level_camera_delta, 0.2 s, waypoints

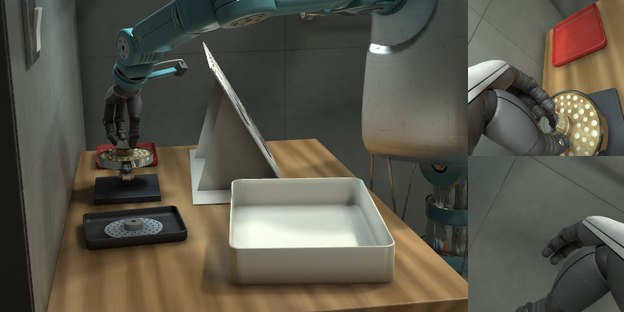R 369 415 1939, -36 84 41, -21 -50 84, 70, tips 15 4 125, 21 89 125, 4 90 125. L -223 353 1448, 1 100 -1, 60 -1 -80, 34, tips 16 -22 124, 21 -71 125, 4 -72 125. Base. Camera 465, -1 26 97, 100 2 0

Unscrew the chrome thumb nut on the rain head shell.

R500500500500500501499t500500499i500500500m500500500 L499500500501559500485t499492500i500507500m500507500 B501500500
